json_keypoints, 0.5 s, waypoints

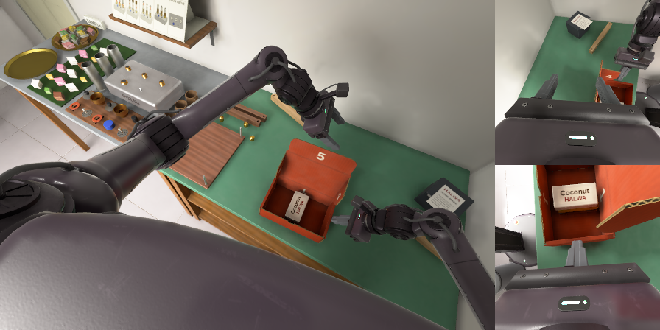R 429 -170 96, 12 49 -86, 99 -13 6, 0. L 584 -71 320, 17 -70 -70, -98 -6 -17, 74. Base. Camera 119 23 825, 47 18 -86, 36 -93 0
{"right": {"points": [414.3, -229.0, 199.2, 418.7, -168.7, 95.1, 438.5, -171.4, 96.3]}, "left": {"points": [564.2, 12.8, 404.1, 537.9, -73.5, 312.0, 630.5, -67.8, 328.4]}, "base": [0.0, 0.0, 0.000]}

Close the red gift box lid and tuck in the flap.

{"right": {"points": [412.3, -225.1, 179.4, 416.8, -164.8, 75.3, 436.6, -167.5, 76.5]}, "left": {"points": [553.4, 15.8, 389.9, 529.2, -70.6, 297.3, 621.5, -63.3, 314.3]}, "base": [0.1, 0.0, 0.000]}
